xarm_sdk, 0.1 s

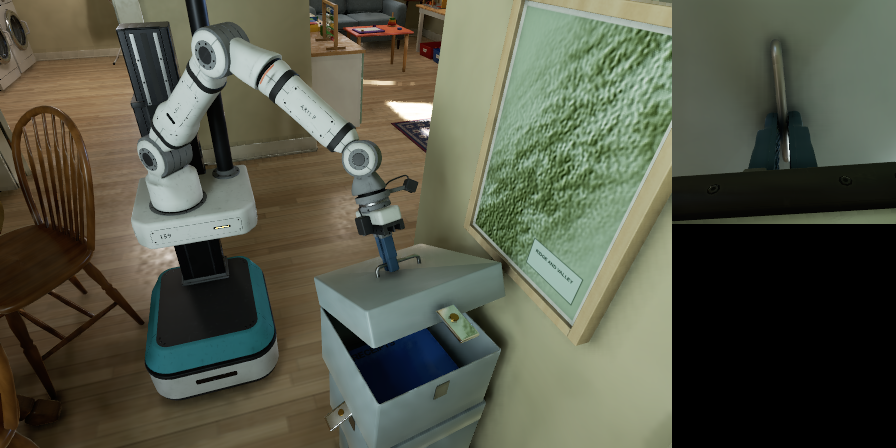R 615 447 834, 50 13 -86, 85 13 52, 8. Camera 1188 163 1385, -78 23 -58, 28 96 0
arm.set_servo_cartesian([614.6, 447.3, 833.9, 148.9, -2.9, 100.2])
arm.set_gripper_position(60)

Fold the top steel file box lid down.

arm.set_servo_cartesian([646.8, 450.6, 811.1, 150.9, -2.7, 100.1])
arm.set_gripper_position(39)
